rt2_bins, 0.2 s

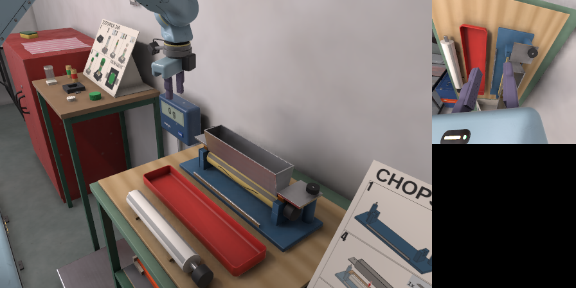R 628 202 244, 1 6 -100, 92 39 3, 35. Base. Camera 213 -495 533, 53 69 -49, 79 -61 1

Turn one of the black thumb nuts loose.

0 163 121 106 124 129 126 131 128 128 128
